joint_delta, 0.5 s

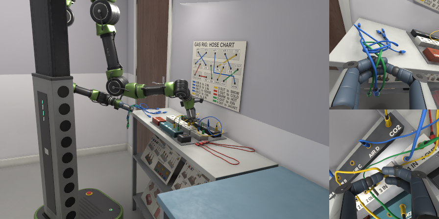R joints 59 4 94 51 -81 84, 418 -579 928, 31 -19 -93, -84 -51 -18, 0, tips 0 -10 128, 12 4 131, -12 8 129. L joints -28 -19 89 95 -44 7, 414 -54 890, 77 -49 -41, -46 -87 19, 0, tips 0 3 129, 12 -2 131, -12 -3 130. Torso joints 744. Base. Camera -721 -1387 1334, 72 65 -24, 68 -73 3

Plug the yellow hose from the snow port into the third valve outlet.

R586418480716530146501t500503499i500495498m500498499 L500500500499500501500t500494496i500505497m500505497 B500500500
